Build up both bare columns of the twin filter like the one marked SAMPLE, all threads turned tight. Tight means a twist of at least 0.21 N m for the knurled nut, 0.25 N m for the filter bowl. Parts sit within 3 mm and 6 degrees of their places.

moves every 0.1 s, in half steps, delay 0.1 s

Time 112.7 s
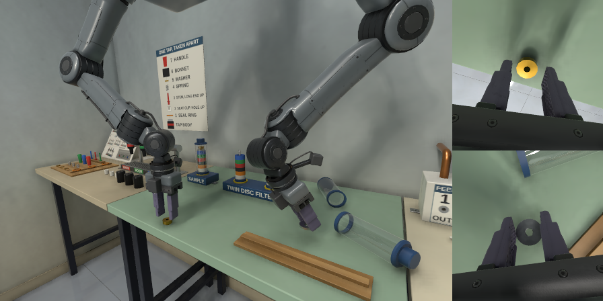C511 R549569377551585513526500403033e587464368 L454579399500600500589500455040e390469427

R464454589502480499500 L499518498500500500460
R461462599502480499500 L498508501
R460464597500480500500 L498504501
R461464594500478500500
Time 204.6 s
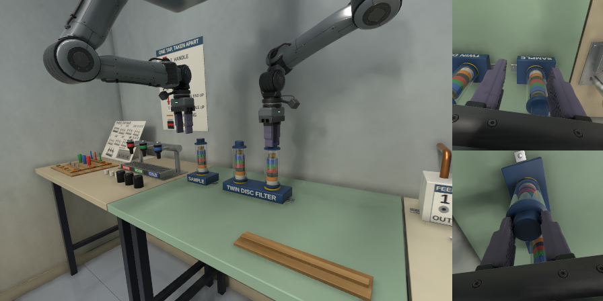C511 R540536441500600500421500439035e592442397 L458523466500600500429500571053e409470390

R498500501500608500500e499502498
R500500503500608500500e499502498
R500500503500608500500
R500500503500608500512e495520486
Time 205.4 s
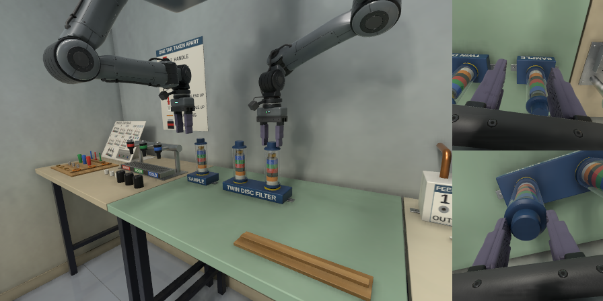C511 R539536442500600500431500572047e591447394 L458523466500600500429500571053e409470390

hold
hold
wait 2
R500500500500454500500e506484511
R500500500500406500500
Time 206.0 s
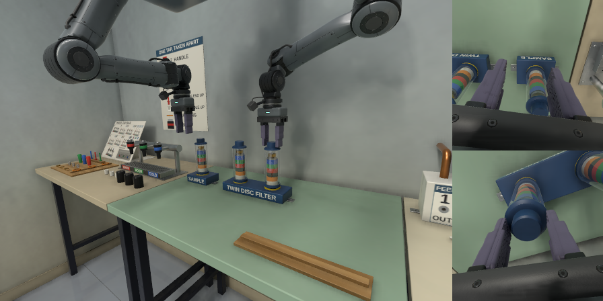C511 R540536442500600500428500569047e591446394 L458523466500600500429500571053e409470390

R500498500500392500500
R499500498500392500500
R500500500500392500500e507470522
R500500500500392500500
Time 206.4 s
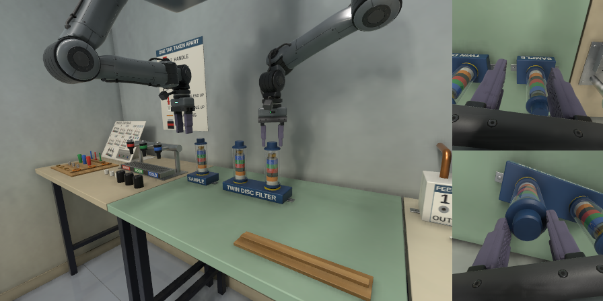C511 R540536441500600500400500494047e593440398 L458523466500600500429500571053e409470390

R500500500500392500500
R499500498500394500500e501470522
R500500500500394500500
R501498502500392500500
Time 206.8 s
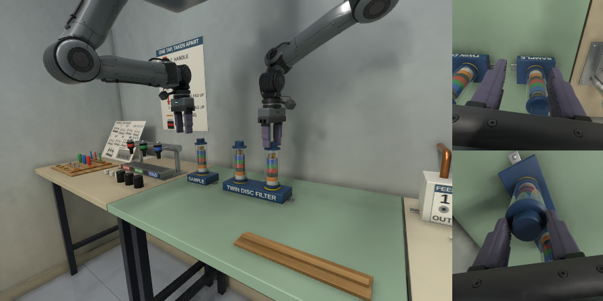C511 R540536441500600500437500422047e593434403 L458523466500600500429500571053e409470390

R500498500500392500500e496466525
R500500500500392500500
R500500500500392500500
R500500500500392500500e492464526
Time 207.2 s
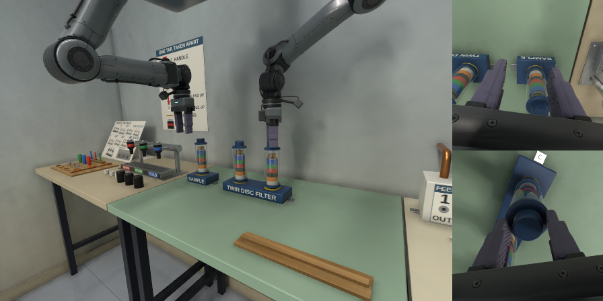C511 R540536442500600500516500401047e592427408 L458523466500600500429500571053e409470390

R500500500500392500500
R500500500500394500500
R500500500500394500500
R500498500500392500500e494482512
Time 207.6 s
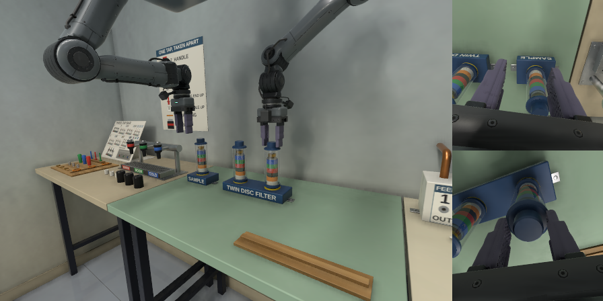C511 R540536442500600500584500445047e590419414 L458523466500600500429500571053e409470390

R500498500500392500500e502500499
R502500499500392500500e500498500
R500502500500392500500e500494503
R500500503500392500500e502502499
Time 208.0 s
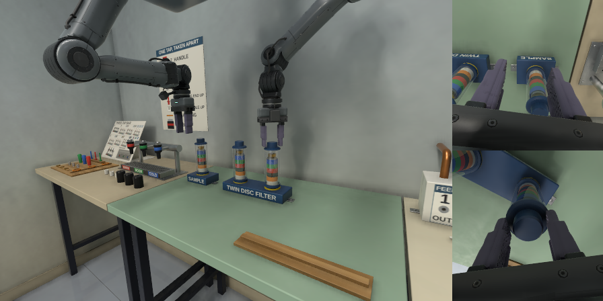C511 R540536442500600500597500526047e589418415 L458523466500600500429500571053e409470390

R500500500500392500500e502500499
R500500500500396500460e500498500 L500500500
R500500500500412500460e502504496
R499500498500432500460e504506495
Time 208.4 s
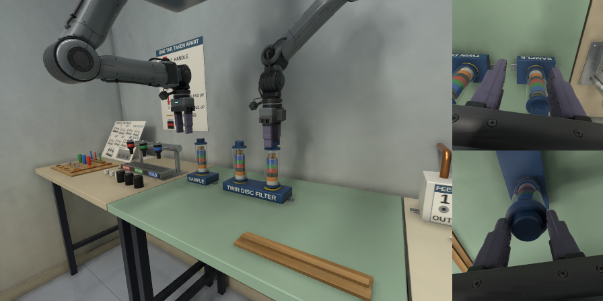C511 R540536442500600500548500588047e590419414 L458523466500600500429500571053e409470390

R500500500500462500500
R500500500500488500460
hold
hold
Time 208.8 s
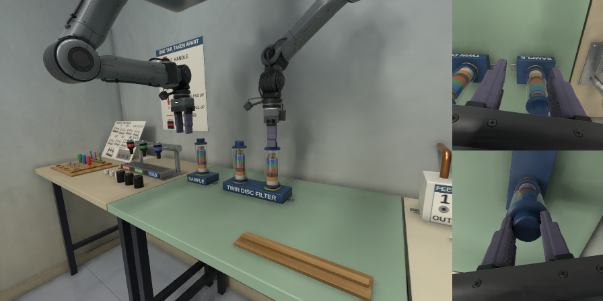C511 R540536442500600500526500597033e590419414 L458523466500600500429500571053e409470390

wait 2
R500500500500546500500
R500500500500592500500
R500500500500606500500
R500500500500608500500
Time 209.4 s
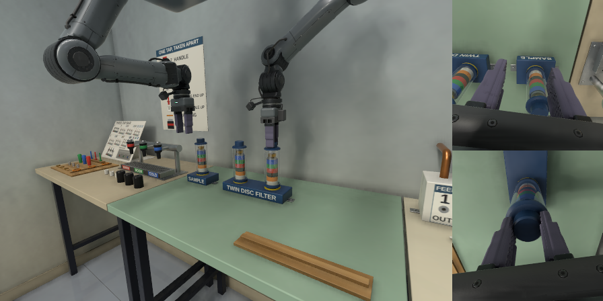C511 R540536442500600500565500576033e592424410 L458523466500600500429500571053e409470390

R500500500501608502500
R500500500501608502500
R500500500500608500500
R500500500500608500500
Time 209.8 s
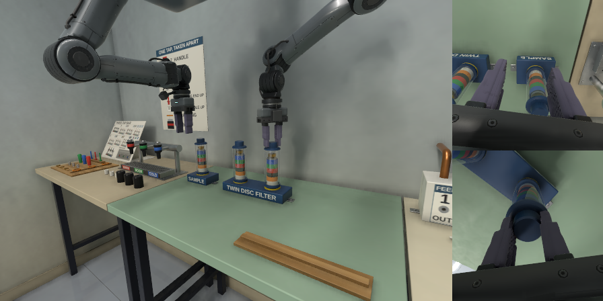C511 R540536442501600500600499502033e593432404 L458523466500600500429500571053e409470390

R500500500501608502500
R500500500501608502500e500526480
R498500501500608500500
R498500501501608502500
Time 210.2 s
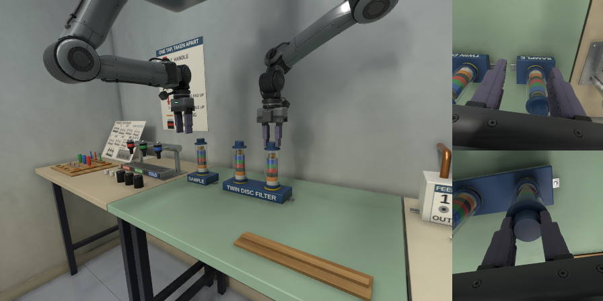C511 R540536442501600500568499427033e593439400 L458524466500600500429500571053e409470390

R498500501501608502500
R498500501500608500500e500508493
R498500501500608500500e500502497
R498500501500608500500e501498502
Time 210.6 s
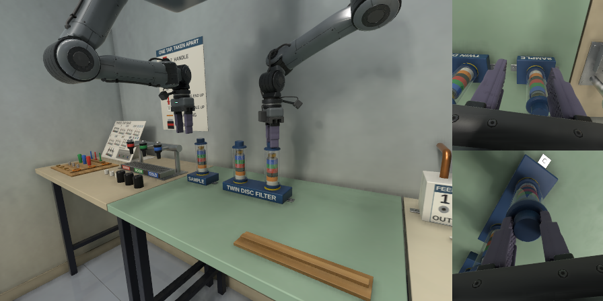C511 R540536441500600500492500400033e592442397 L458523466500600500429500571053e409470390

R498500501500608500500e501498502
R498500501500608500500e501498502
R498500501500608500500e500502497
R498500501500608500500e499502498
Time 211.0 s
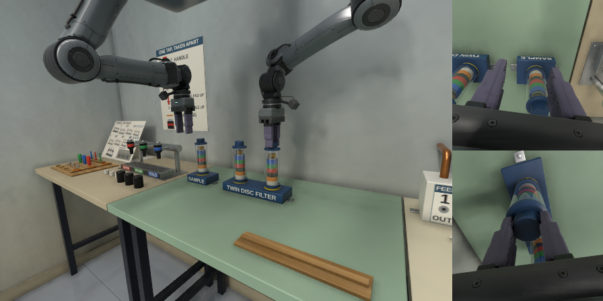C511 R540536441500600499420500440033e592442397 L458524466500600500429500571053e409470390

R500500503502608499500e500502497
R500500503502608499500e500500500
R500500503500606500500
R500500503500600500514
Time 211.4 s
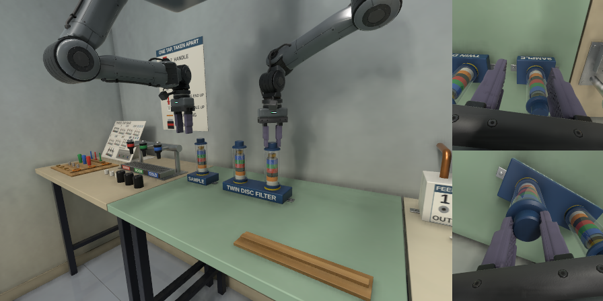C511 R540536441500600500402500518033e592443396 L458524466500600500429500571053e409470390

R500500503500564500500e497512492
R500500503500522500500
hold
hold
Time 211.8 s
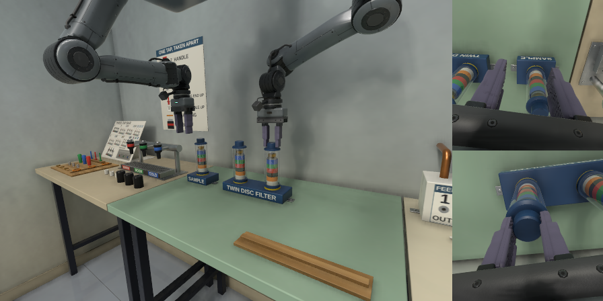C511 R540536442500600500416500555038e592445395 L458524466500600500429500571053e409470390

R502500499500500500500
R500500497
hold
hold
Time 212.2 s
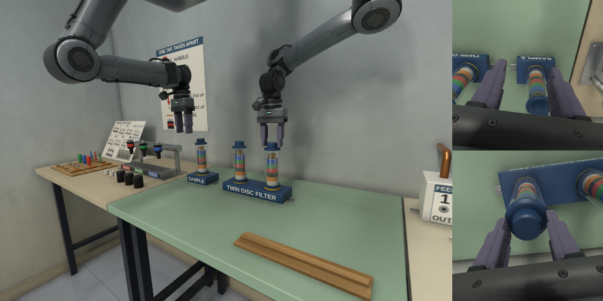C511 R540536442500600500416500555047e592445395 L458524466500600500429500571053e409470390

R500500500500454500500
R500500500500406500500
R500500500500392500500
R500500500500392500500e505468524
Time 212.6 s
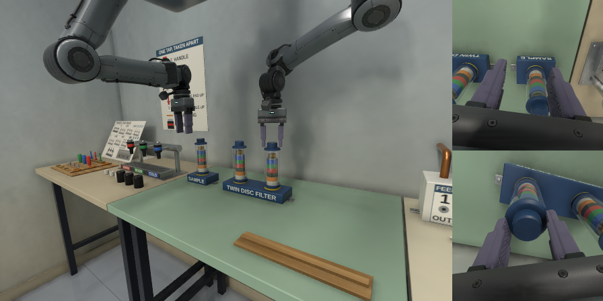C511 R540536442500600500400500501047e592442397 L458523466500600500429500571053e409470390

R500500500500392500500
R501498502500394500500
R500500500500394500500
R500500500500392500500e501466524
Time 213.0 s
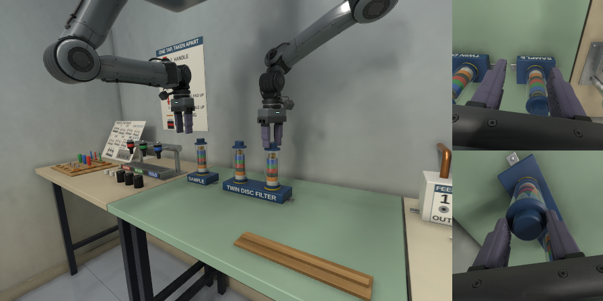C511 R540536442500600500432500427047e593435402 L458524466500600500429500571053e409470390

R500500500500392500500
R500498500500392500500
R500500500500392500500e497466522
R501500502500392500500
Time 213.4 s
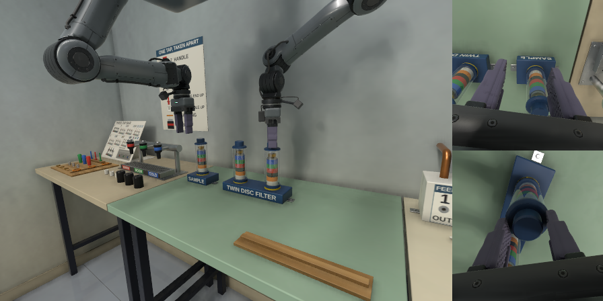C511 R540536442500600500509500400047e592428408 L458523466500600500429500571053e409470390

R500500500500392500500e492462526
R499500498500392500500
R500498500500392500500
R500498500500392500500e494482512
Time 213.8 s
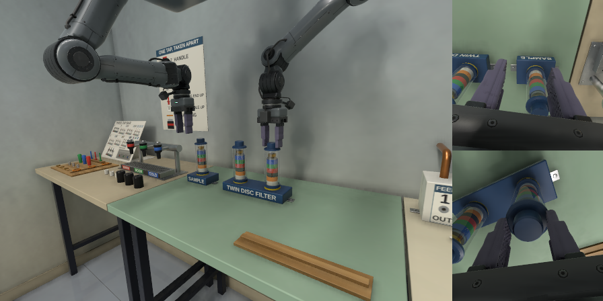C511 R540536442500600500580500440047e590420414 L458524466500600500429500571053e409470390

R500500500500394500500e501494502
R500502500500394500500e500494503
R500500500500392500500e500500500
R500498500500392500500e502504496
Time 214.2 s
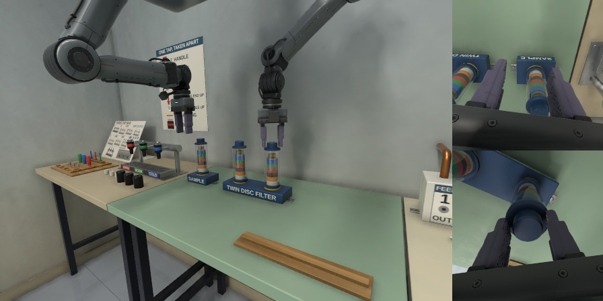C511 R540536442500600500598500519047e589419414 L458523466500600500429500571053e409470390

R500500500498392501500e500494503
R501500502500392500500e500494503
R500500503500392500500e502506496
R499500498500394500460e500506497
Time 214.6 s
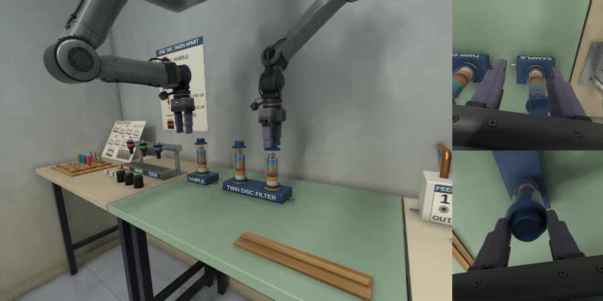C511 R540536442500600500552500585047e589419414 L458523466500600500429500571053e409470390

R500500500500402500460e502500499
R500500500500414500460
R500500500500450500500
R500500500500484500463
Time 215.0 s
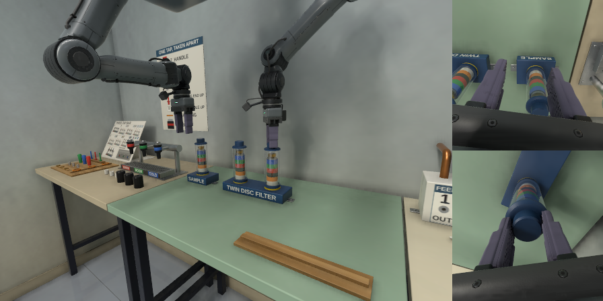C511 R540536442500600500494500600035e589417415 L458523466500600500429500571053e409470390

hold
hold
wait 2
R501500502500546500500
R501500502500594500500
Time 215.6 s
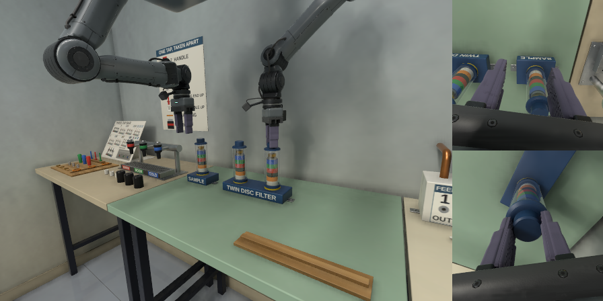C511 R539536442500600500508500600034e589419414 L458524466500600500429500571053e409470390

R501500502500608500500
R500500500500608500500
R500500500500606500500
R500500500501608502500
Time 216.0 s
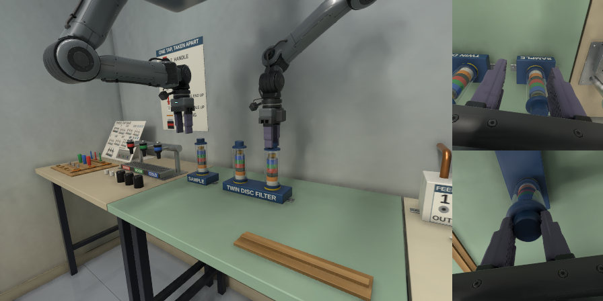C511 R540536442500600500579500561034e592427408 L458523466500600500429500571053e409470390

R500500500501608502500
R500500500500608500500
R500500500500608500500
R500500500500608500500
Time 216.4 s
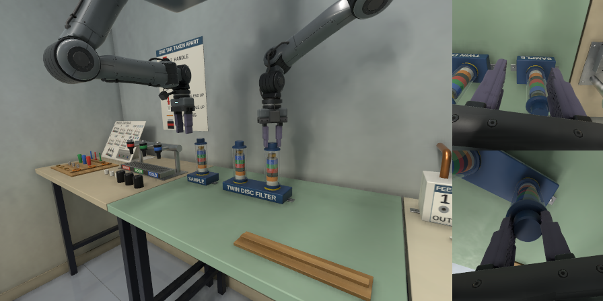C511 R540536442500600500598500482034e593435402 L458523466500600500429500571053e409470390

R500500500500606500500
R500500500500606500500
R498500501500608500500
R498500501500608500500e496518488
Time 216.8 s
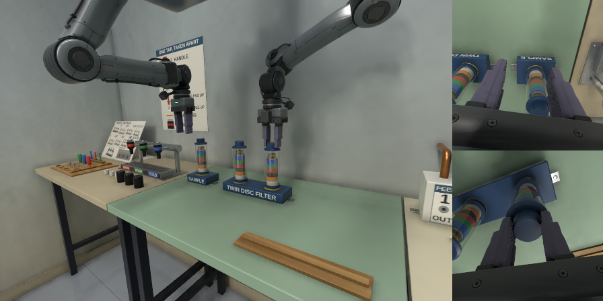C511 R540536442500600500553500415034e592442397 L458524466500600500429500571053e409470390

R498500501500608500500e499502498
R498500501500608500500e499502498
R498500501500608500500e500502500
R498500501500608500500e501496504
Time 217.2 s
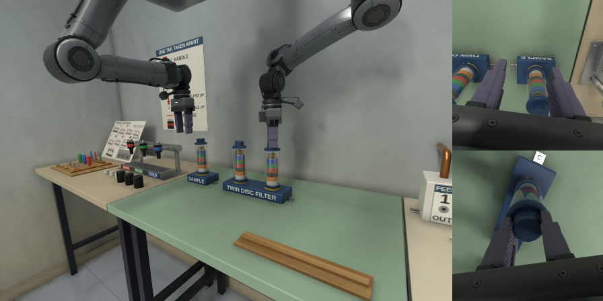C511 R540536441500600500472500404034e592443397 L458524466500600500429500571053e409470390

R498500501500608500500e498500501
R498500501500608500500e498502501
R498500501500608500500e499504498
R498500501500608500500e498502501
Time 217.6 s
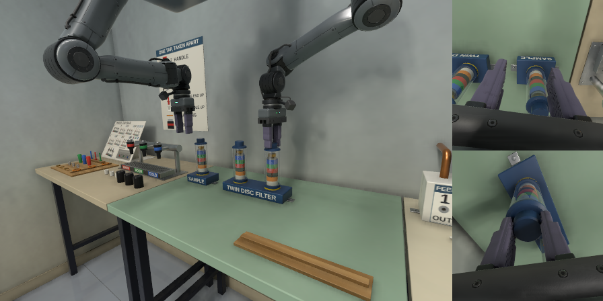C511 R540537441500600500410500456034e592443397 L458524466500600500429500571053e409470390

R500500503500608500500e497502500
R500500503500608500500
R500500503500608500500
R500500503500600500512e493520488
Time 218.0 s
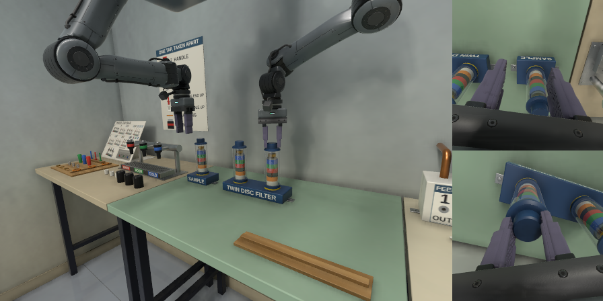C511 R540537441500600500407500537034e591446394 L458524466500600500429500571053e409470390

R500500503500562500500
R500500503500522500500
hold
hold
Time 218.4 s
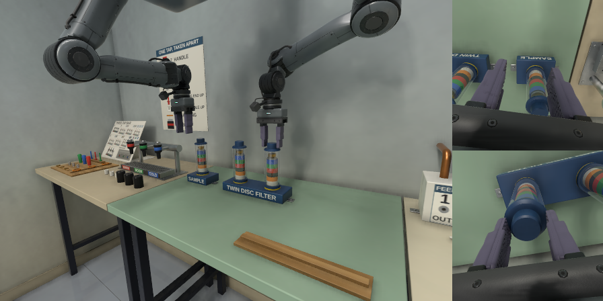C511 R539537442500600500421500562046e591447393 L458523466500600500429500571053e409470390

hold
hold
R500500500500454500500
R500500500500408500500
R500500500500392500500
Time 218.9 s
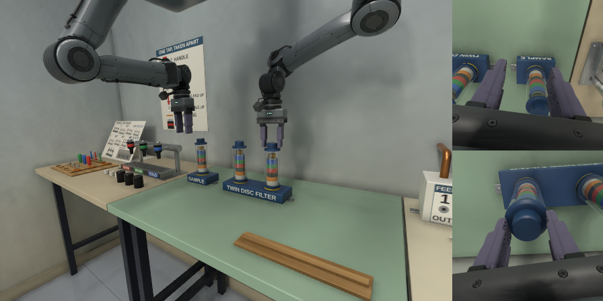C511 R540537442500600500405500531046e591445395 L458524466500600500429500571053e409470390

R500500500500392500500e508470521
R500500500500392500500
R500498500500392500500
R499500498500392500500
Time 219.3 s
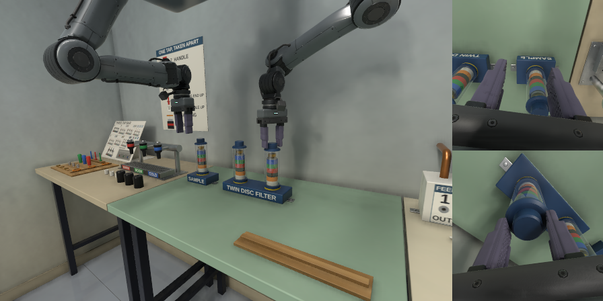C511 R540537442500600500414500450046e593439399 L458524466500600500429500571053e409470390

R500500500500392500500e502466523
R503500500500394500500
R500498500500392500500
R499500498500392500500
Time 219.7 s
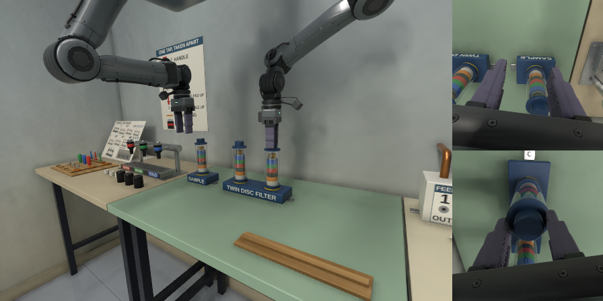C511 R540537442500600500479500402046e593432404 L458524466500600500429500571053e409470390

R500500500500394500500e496462528
R500500500500394500500
R501498502500392500500
R500500500500392500500
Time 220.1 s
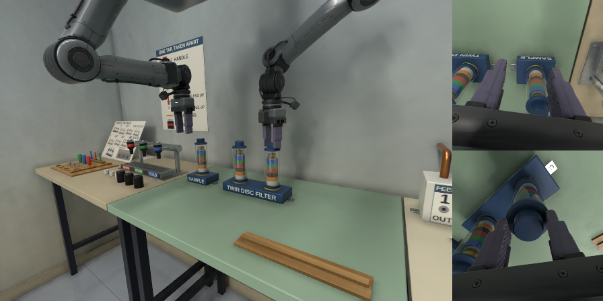C511 R540537442500600500558500419046e591425410 L458524466500600500429500571053e409470390

R500500500500392500500
R500500500500392500500
R500500500500392500500e492482513
R499500498500392500500e498500501
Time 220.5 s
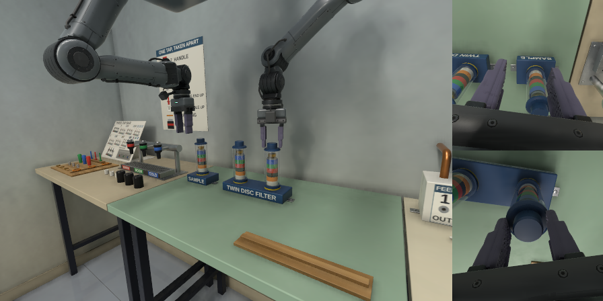C511 R540537442500600500599500490046e589419414 L458523466500600500429500571053e409470390

R500500500500394500500e502504496
R500500500500392500500e502500499
R501500502500392500500e502500499
R500500500500392500500e502500499
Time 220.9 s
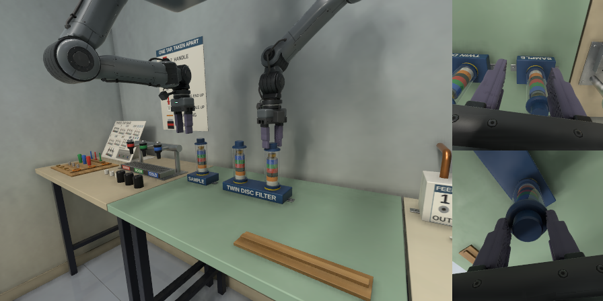C511 R540537442500600500575500567046e589419414 L458524466500600500429500571053e409470390

R500498500500392500500e500500500
R500500500500392500500e500500500
R500500500500394500500e502500499
R500500500500394500500e496492505
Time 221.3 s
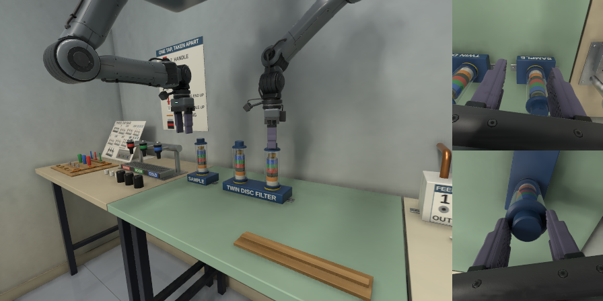C511 R540537442500600500501500600046e590419414 L458524466500600500429500571053e409470390

R500500500500400500460
R500500500500436500460
R500500500500474500460
hold
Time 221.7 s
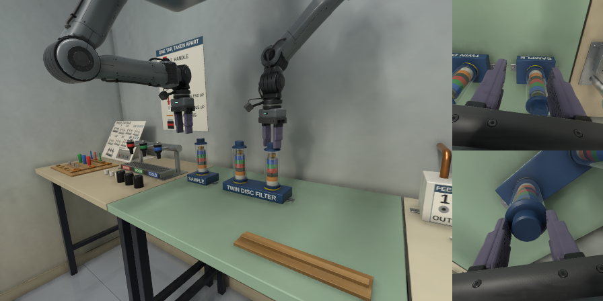C511 R540537442500600500452500588035e588416417 L458524466500600500429500571053e409469390

R500500500500500500465
hold
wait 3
R498500501500546500500
R498500501500592500500
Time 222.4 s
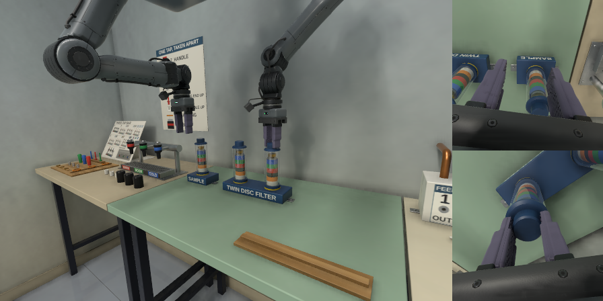C511 R540537442500600500457500590033e588417416 L458524466500600500429500571053e409470390

R498500501500608500500
R498500501500608500500
R498500501501608502500
R498500501501608502500
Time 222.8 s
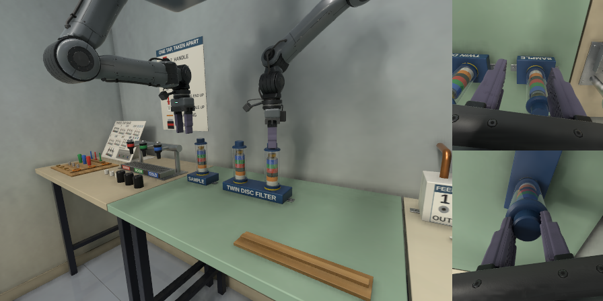C511 R540537442501600500537500593033e591425410 L458523466500600500429500571053e409470390

R498500501501608502500
R498500501501608502500
R498500501501608502500
R498500501500608500500
